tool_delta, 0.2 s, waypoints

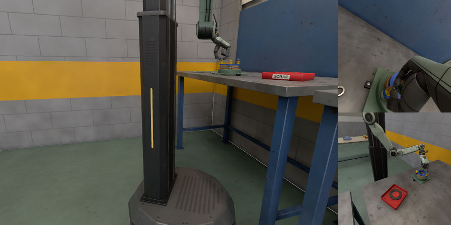R 392 -21 1448, 0 100 0, 100 0 1, 4, tips 23 39 128, 24 71 130, 8 54 76, -14 51 67. Base. Camera 942, 0 26 97, 100 -1 0

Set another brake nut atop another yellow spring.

R499499501500499505496t500506498i501492496m500500500r500500500
